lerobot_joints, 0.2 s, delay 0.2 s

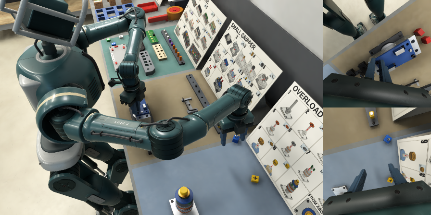R joints 98 40 -106 71 -81 82 -60, 568 -282 108, 0 -1 -100, 100 0 0, 63. L joints 94 13 -99 125 -92 82 -114, 267 -4 93, 0 0 -100, 72 70 0, 13. Torso joints 405. Base. Camera 201 -889 938, 14 71 -69, 96 -26 -7
{"right_j1.pos": 97.5, "right_j2.pos": 39.6, "right_j3.pos": -105.9, "right_j4.pos": 70.9, "right_j5.pos": -81.2, "right_j6.pos": 81.6, "right_j7.pos": -60.1, "right_grip.pos": 57, "left_j1.pos": 93.7, "left_j2.pos": 13.0, "left_j3.pos": -98.7, "left_j4.pos": 124.5, "left_j5.pos": -91.6, "left_j6.pos": 81.7, "left_j7.pos": -114.4, "left_grip.pos": 11, "t1.pos": 404.5, "forward.pos": 0.0, "left.pos": 0.0, "turn_left.pos": 0.0}

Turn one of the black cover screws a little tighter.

{"right_j1.pos": 97.5, "right_j2.pos": 39.6, "right_j3.pos": -105.9, "right_j4.pos": 71.0, "right_j5.pos": -81.2, "right_j6.pos": 81.6, "right_j7.pos": -60.1, "right_grip.pos": 57, "left_j1.pos": 95.3, "left_j2.pos": 16.9, "left_j3.pos": -96.7, "left_j4.pos": 126.5, "left_j5.pos": -89.3, "left_j6.pos": 82.9, "left_j7.pos": -91.6, "left_grip.pos": 11, "t1.pos": 404.5, "forward.pos": 0.0, "left.pos": 0.2, "turn_left.pos": 0.0}
